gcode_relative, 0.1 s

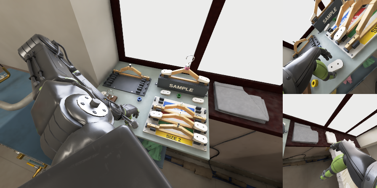R 579 -113 399, 0 0 -100, 100 0 0, 96, tips 15 -12 123, 21 106 124, 4 106 125, -13 107 122, -28 104 102. L 234 385 33, 0 0 -100, -93 -38 0, 51, tips 15 -14 125, 24 -79 125, 6 -80 125, -10 -40 66, -22 -39 60. Base. Head 54 48. Camera 69 66 641, 39 54 -74, 81 -59 0

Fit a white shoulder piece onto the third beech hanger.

T2 G91 G1 X-0.3 Y0.1 Z-8.4 A0.0 B0.0 C0.0 S50.5
